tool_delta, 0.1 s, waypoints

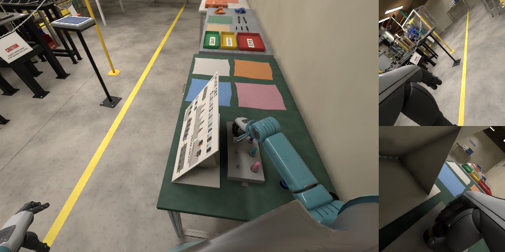R 215 581 452, -1 100 9, -10 -9 99, 29, tips 15 23 125, 22 67 126, 4 68 126. L -416 540 89, -9 98 18, 43 20 -88, 96, tips 15 12 123, 21 -106 124, 4 -106 125. Base. Head -20 49. Camera 1492, 0 75 66, 100 0 0

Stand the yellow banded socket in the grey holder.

R500500498500500500503t500499500i500501500m500501500 L500500500 B500500500 E499500
